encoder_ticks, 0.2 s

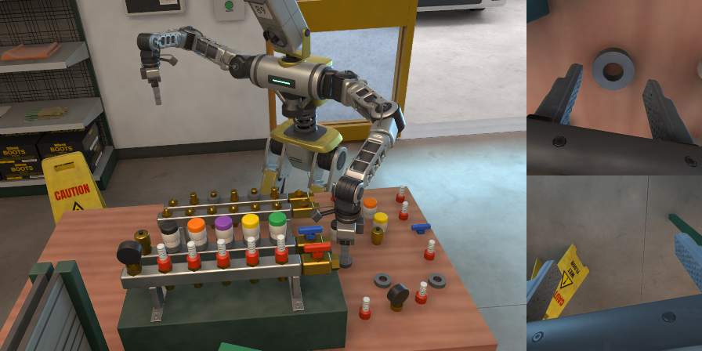R joints 17 104 1 108 -71 102 -121, 321 -440 1099, 0 0 -100, 65 76 0, 110. L joints 97 54 -117 57 -74 74 -66, 515 474 894, -1 0 -100, -91 -41 1, 59. Torso joints 413. Base. Camera 1384 872 1759, -67 -51 -54, -58 81 -5
2239,3228,2056,3282,1237,3211,668,110,3146,2664,711,2695,1206,2891,1296,59,413,0,0,2048

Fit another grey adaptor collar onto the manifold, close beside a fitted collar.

2239,3229,2056,3282,1237,3210,668,110,3147,2664,711,2697,1205,2892,1296,59,413,0,0,2048
